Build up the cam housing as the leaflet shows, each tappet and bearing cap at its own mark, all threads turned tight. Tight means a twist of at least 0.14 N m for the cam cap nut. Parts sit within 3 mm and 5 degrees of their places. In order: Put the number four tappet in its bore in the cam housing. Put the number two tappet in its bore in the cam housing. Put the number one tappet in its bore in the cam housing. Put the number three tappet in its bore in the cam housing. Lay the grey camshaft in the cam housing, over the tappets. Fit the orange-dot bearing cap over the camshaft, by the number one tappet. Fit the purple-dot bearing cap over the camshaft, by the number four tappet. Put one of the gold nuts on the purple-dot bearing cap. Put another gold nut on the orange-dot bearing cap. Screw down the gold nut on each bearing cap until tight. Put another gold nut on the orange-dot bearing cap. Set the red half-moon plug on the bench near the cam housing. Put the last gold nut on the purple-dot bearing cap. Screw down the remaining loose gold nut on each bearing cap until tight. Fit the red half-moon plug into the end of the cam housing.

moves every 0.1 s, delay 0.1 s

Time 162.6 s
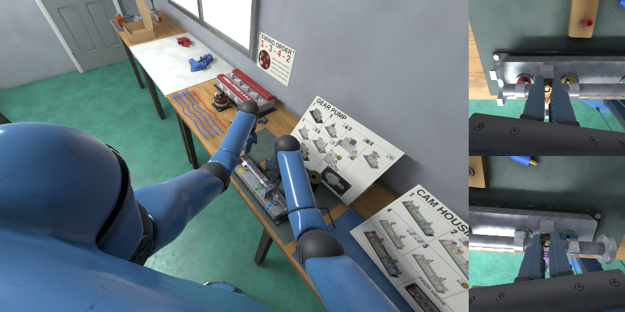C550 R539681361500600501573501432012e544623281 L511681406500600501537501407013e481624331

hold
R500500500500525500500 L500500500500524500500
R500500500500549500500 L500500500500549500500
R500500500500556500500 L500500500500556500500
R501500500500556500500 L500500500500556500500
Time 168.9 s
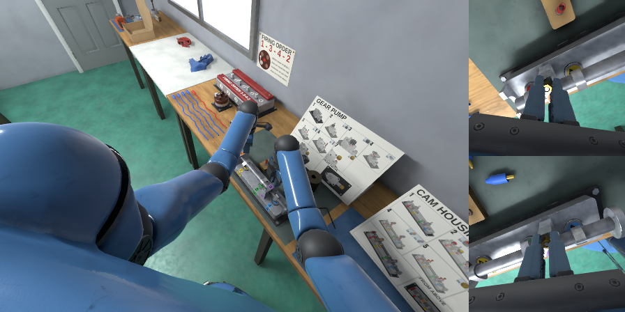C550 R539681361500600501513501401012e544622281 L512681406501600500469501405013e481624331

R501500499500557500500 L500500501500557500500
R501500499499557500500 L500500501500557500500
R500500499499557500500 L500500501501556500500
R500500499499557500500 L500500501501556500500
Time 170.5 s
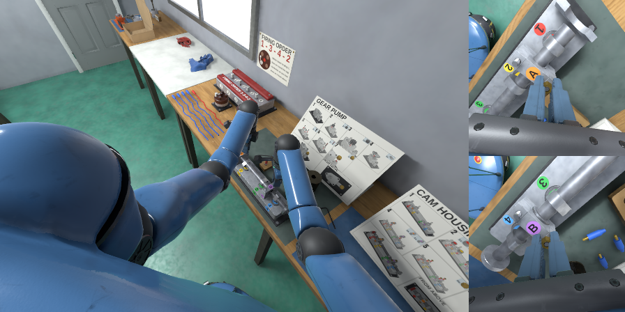C550 R540681361500600499522501598012e544622282 L511681406499600500561501579013e481623332

R499500499500556500500 L502500499500557499500
R500500499500557500500 L501500499500557500500
R500500499500553500510 L501500499500553500510
R500500500500533500507 L501500499500533500507
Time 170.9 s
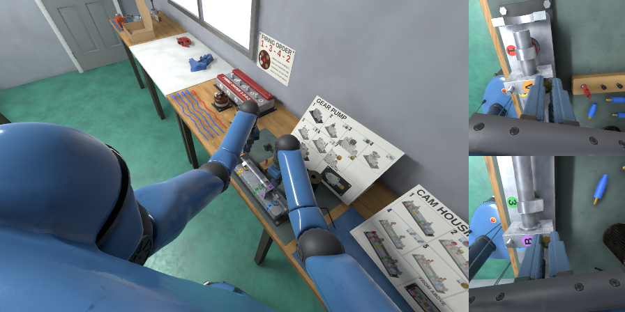C550 R540681361499600500588501547012e544622281 L511681406499600501600501504013e481624331

R500500500500508500500 L501500499500508500500
R500499500501479500500 L501500499500478500500
R500499500501455500500 L500499499500454500500
R500499500500445500500 L500499500500445500500
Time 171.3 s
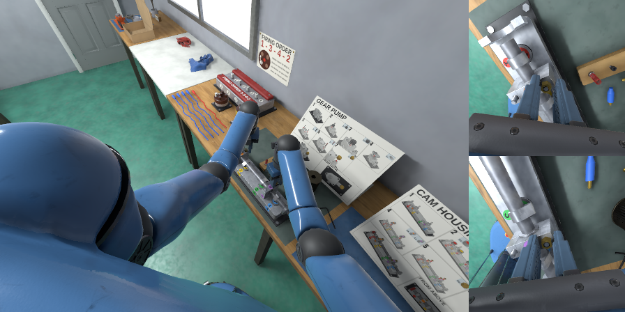C550 R540681361499600500586500552019e544622281 L511681406499600500599501510020e481624331

R500499500500443500500 L500500500500444500500
R500499500500443500500 L500500500500443500500
R500500500500443500500 L500499500500443500500
R500500500500443500500 L500499500500443500500
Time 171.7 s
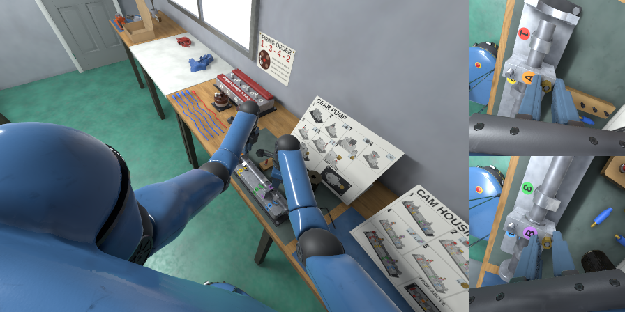C550 R540681361500600500515500599019e544622281 L512681405499600500556501583020e482623332

R500499500500443500500 L500499500500443500500
R500499500500443500500 L500499500500444500500
R500500500500444500500 L500499499500444500500
R499500500500444500500 L500500499500443500500
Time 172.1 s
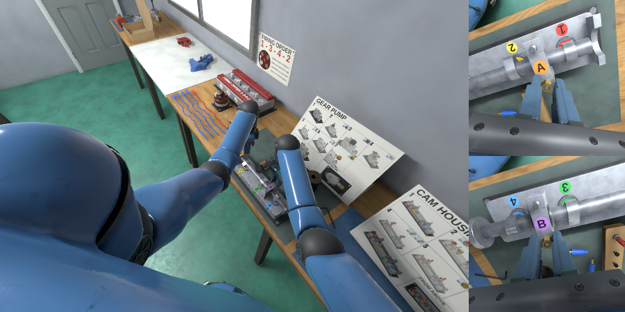C550 R540681361500600500434500575019e544622282 L512681406500600499473501596020e481623332

R499499500500443500500 L500500500500443500500
R500499500500443500500 L500500500500443500500
R500500499500443500500 L500499500500443500500
R500500499500443500500 L500499500500443500500
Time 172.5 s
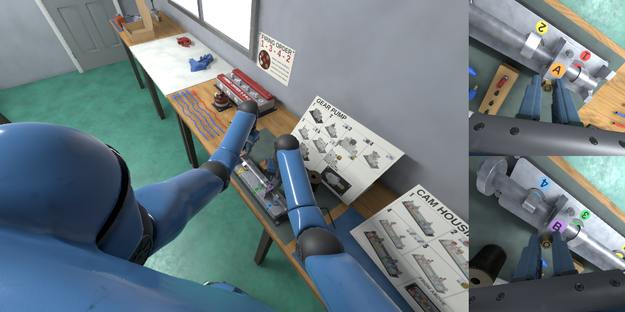C550 R540681361500600500400500498019e544622282 L512681406500600499409501541020e481624332

R500499499500443500500 L500499500500443500500
R500499500500443500500 L500500499500444500500
R500500500500444500500 L499500499500444500500
R500500500500444500500 L499500500500443500500
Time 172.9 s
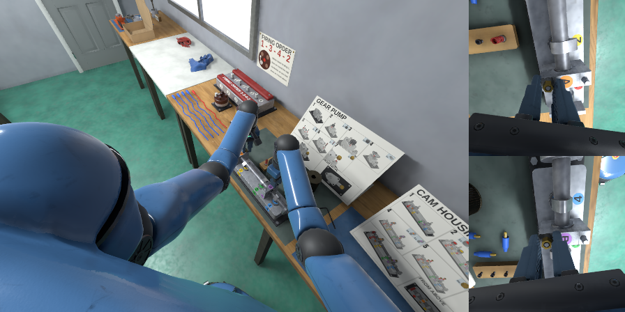C550 R540681361500600500437500422019e544622281 L512681406501600500410500457020e481624332

R500499499500443500500 L500499500500443500500
R500499499500443500500 L500499500500443500500
R500500499501443500500 L500500500500443500500
R500500499501443500500 L500500499500443500500
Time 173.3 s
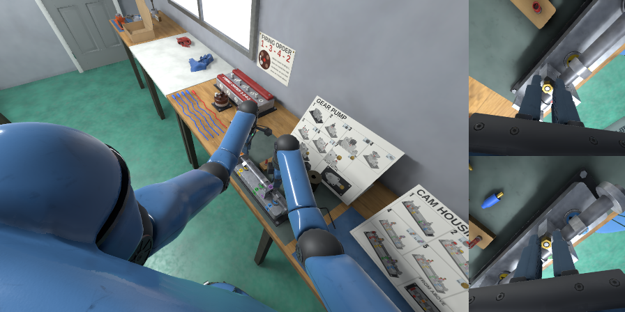C550 R540681361500600500519500402019e544623281 L511681406501600500475500403020e481624331

R500500500500447500481 L500499499500448500481
R500500500500467500500 L500499500500467500500
R500500500500489500500 L500500500500488500500
R500500499500498500500
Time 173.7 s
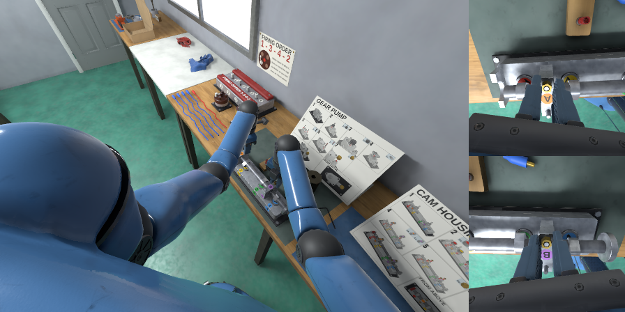C550 R540681361500600501573501432019e544623281 L511681406500600500536500407013e481624331

hold
hold
hold
hold
R500499499500524500500 L500500500501524500500
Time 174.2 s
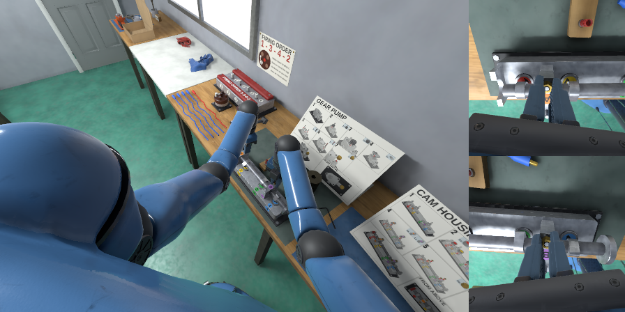C550 R540681361500600501573501432012e544623281 L511681406500600500537500407013e481624331

R500500499500549500500 L500500500501548500500
R500500499499557500500 L500500500500556500500
R500500499499557500500 L500500500500557500500
R500500499500557500500 L500500500500557500500
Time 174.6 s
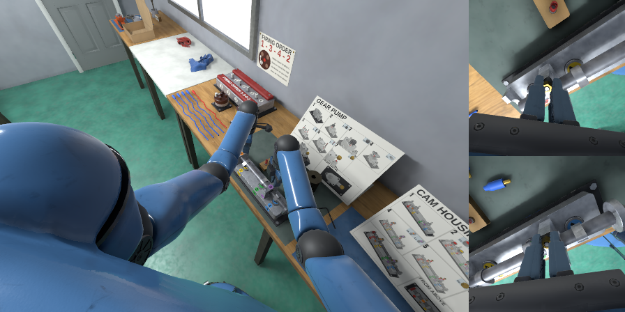C550 R540681361500600501503501400012e544623281 L512681406501600500459500409013e481624331

R500500499500557500500 L500500500500556500500
R500500499499558500500 L500500501501557500500
R500500499499558500500 L500500501501557500500
R500500499500558500500 L501500501500557500500
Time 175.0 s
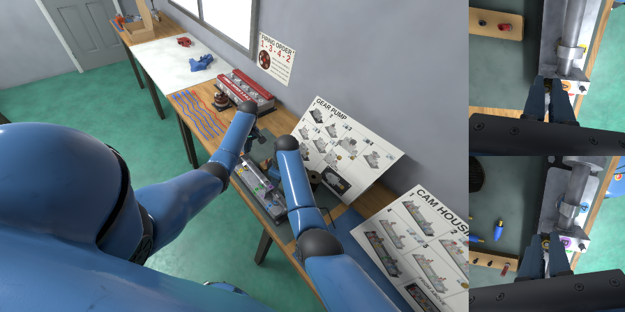C550 R540681362501600500425501434012e544622282 L511681405501600500404501473013e481624332

R500500499500557500500 L501500501500557500500
R500500499499557500500 L501500501500557500500
R500500499499558500500 L501500501501556499500
R500500499500558500500 L501500501501557499500
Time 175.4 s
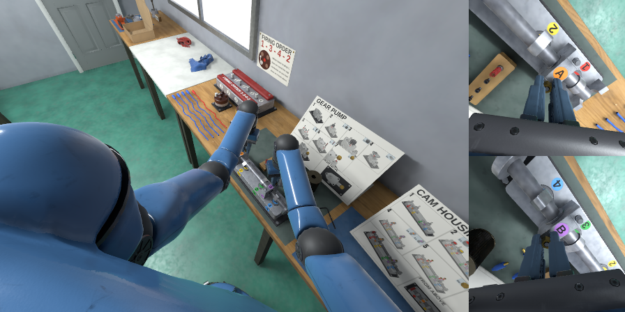C550 R540681362501600500401501515012e544621282 L511681406500600499417501556013e481624332

R500500499500557500500 L501500500500557500500
R500500499500557500500 L501500500500557500500
R500500499500558500500 L502500500500557500500
R500500499500558501500 L502500500500557500500
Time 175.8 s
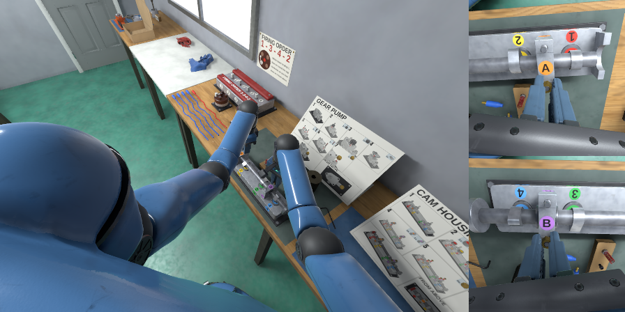C550 R540681361500600499448501585012e544621282 L511681406500600499490501600013e481624332

R500500499500557501500 L502500500500556500500
R500500499500556500500 L501500500500557500500
R500500499500556500500 L501500500500557499500
R500500499500557500500 L501500499500557499500
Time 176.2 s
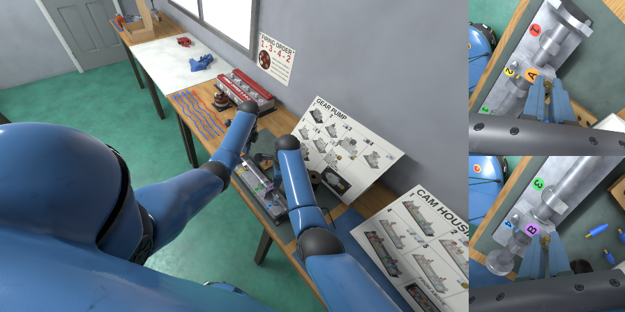C550 R540681361499600500532501595012e544622282 L511681406499600500570501572013e481624332

R500500499500557500500 L501500499500557500500
R500500499500557500500 L501500499500557500500
R500500499500553500510 L501500499500553500510
R500500499500533500507 L501500499500533500507
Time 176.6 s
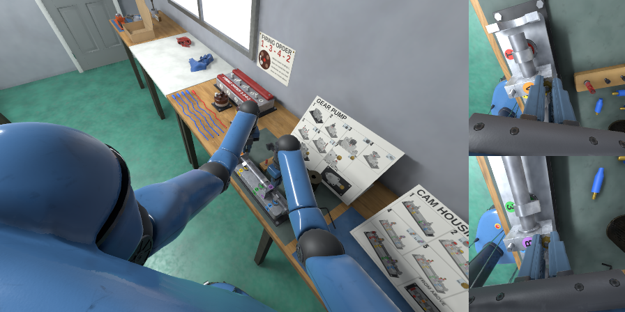C550 R540681361499600500592501538012e545622281 L511681406499600500600501495013e481624331

R500500499500508500500 L501500499500508500500
R500499500500479500500 L501500499500479500500
R500499500500456500500 L500499500500456500500
R500499500500447500500 L500499500500447500500
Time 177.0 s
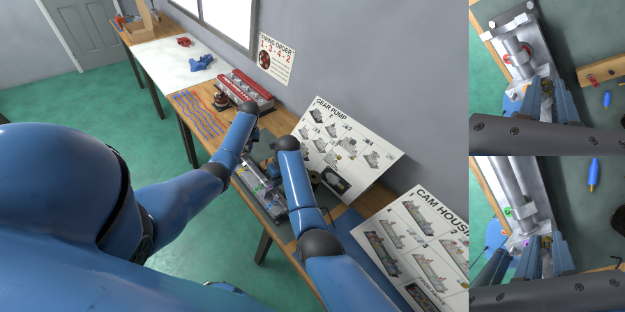C550 R540681361499600500580501560019e544622281 L512681406499600500598501519020e481624332

R500499500500446500500 L499500500500445500500
R500499501500446500500 L499500500500445500500
R500500501500446500500 L500499500500446500500
R500500500500445500500 L500499500500446500500
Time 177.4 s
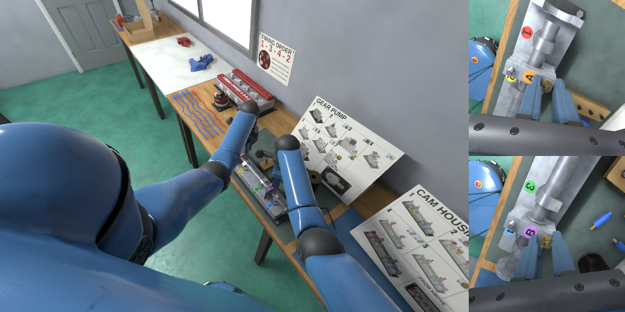C550 R540681361500600499510501600019e544622282 L511681406499600499551501586020e481623332

R500499499500445500500 L500499499500446500500
R500499500500446500500 L500499499500445500500
R500500500500446500500 L500500500500445500500
R500500500500445500500 L500500500500446500500
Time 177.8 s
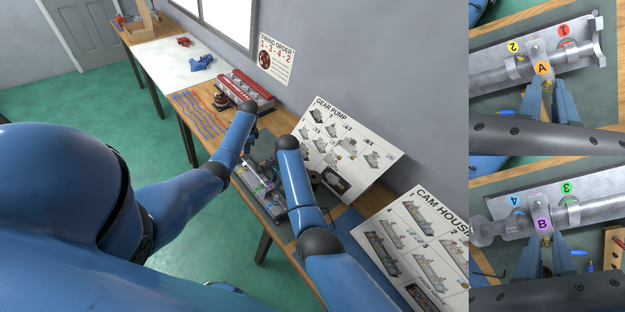C550 R540681361500600500433501574019e544622282 L511681406500600499470501595020e481624332

R499500500500445500500 L500499500500446500500
R499499500500446500500 L500499500500445500500
R500499499500446500500 L500500500500445500500
R500499499500446500500 L500500499500446500500
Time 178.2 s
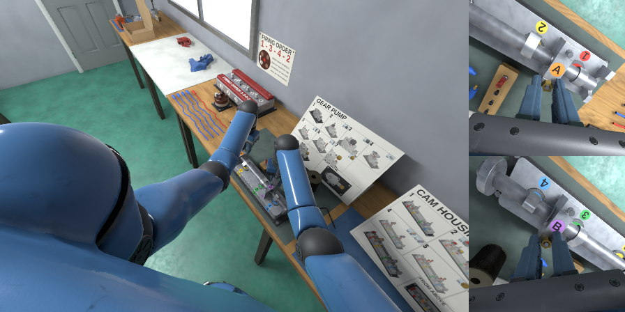C550 R540681361500600500400500499019e544622281 L511681406500600500409501542020e481624332

R500499500500446500500 L500499499500446500500
R500500500500445500500 L500499500500446500500
R500500500500445500500 L500500500500446500500
R500500499500446500500 L500500500500446500500
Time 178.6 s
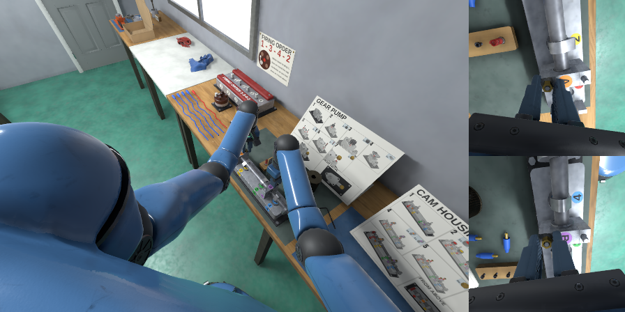C550 R540681361500600500434500425019e544622281 L511681406501600500408500461020e481624332

R500499499500450500481 L500499500500449500481
R500499499500468500500 L500499500500468500500
R500500500500488500500 L500499499500488500500
hold
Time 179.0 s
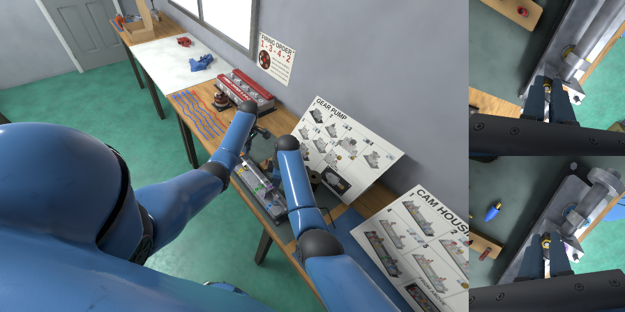C550 R540681361500600500478501402013e544622281 L511681406500600500438500421013e481624332

R499500499
L501500500
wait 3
R499500499500522500500 L501500500501523500500
R499500499500545500500 L501500500501545500500
